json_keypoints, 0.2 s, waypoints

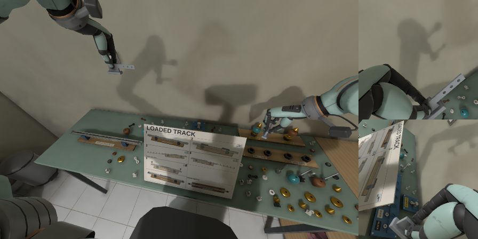R 436 -242 316, 0 1 -100, 50 87 1, 0, tips 13 31 105, 14 44 106, 5 38 53. L 428 266 516, -1 1 -100, -99 -17 0, 0, tips 13 -33 104, 14 -46 105, 5 -38 53. Base. Head 11 41. Camera 113 0 645, 69 16 -71, 20 -98 -3
{"right": {"points": [435.9, -243.7, 435.6, 430.7, -250.8, 315.5, 440.7, -233.5, 315.8], "thumb": [13.2, 31.3, 104.5], "index": [13.9, 44.0, 105.7], "middle": [5.3, 37.6, 52.9]}, "left": {"points": [428.3, 264.8, 636.2, 417.7, 264.3, 516.3, 437.4, 267.7, 516.2], "thumb": [12.9, -33.1, 104.1], "index": [13.7, -46.4, 105.2], "middle": [5.5, -37.8, 52.7]}, "base": [0.0, 0.0, 0.000], "head": [0.199, 0.720]}

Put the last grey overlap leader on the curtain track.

{"right": {"points": [436.9, -230.0, 438.7, 431.7, -238.6, 318.7, 441.7, -221.3, 318.7], "thumb": [14.7, 41.1, 101.5], "index": [15.7, 35.2, 102.0], "middle": [5.3, 37.7, 52.8]}, "left": {"points": [429.6, 281.0, 633.1, 418.9, 279.0, 513.2, 438.6, 282.4, 513.0], "thumb": [13.7, -39.5, 101.7], "index": [15.0, -39.6, 102.5], "middle": [5.4, -37.3, 53.3]}, "base": [0.7, 44.8, 0.004]}
